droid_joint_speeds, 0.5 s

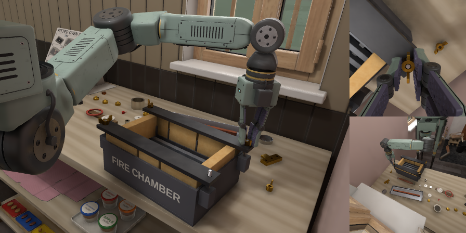R joints -24 110 84 101 69 92 -119, 654 -235 156, 0 1 -100, 66 -75 0, 15. Torso joints 612. Base. Camera 55 -408 463, 76 50 -41, 57 -82 6

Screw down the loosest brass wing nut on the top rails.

[0.01, -0.12, -0.10, 0.01, 0.10, 0.11, 1.35, 1.00, 0.000, 0.000, 0.000, 0.000]
